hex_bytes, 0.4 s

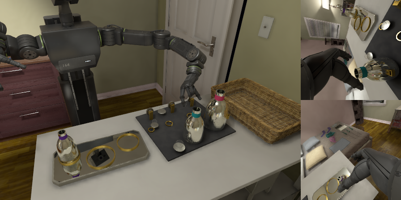R -474 297 606, 77 61 -20, -50 37 -79, 81, tips 13 -10 103, 18 89 104, 3 90 105, -11 90 102, -24 88 86. L 182 472 718, 33 80 -50, 83 1 56, 79, tips 13 7 104, 20 -85 105, 6 -84 106, -9 -34 55, -18 -33 50. Base. Camera 673, 0 55 84, 100 0 0

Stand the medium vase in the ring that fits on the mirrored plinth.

8008008008008008000008008008008008008008008008008008008008008008007FE7FA80E800800800069800800800800800800800800800800800800800800800800800800
